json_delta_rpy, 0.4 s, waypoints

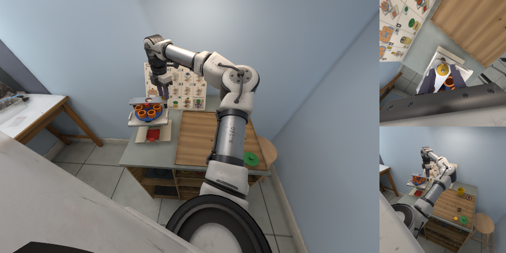R 693 384 1023, 0 0 -100, -32 -95 0, 36. Base. Camera 242 33 1399, 61 28 -74, 41 -91 0

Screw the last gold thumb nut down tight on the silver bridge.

{"arm": {"position": {"x": -10.0, "y": -51.6, "z": 20.0}, "rotation": {"roll": -0.1, "pitch": -0.1, "yaw": 12.2}}}
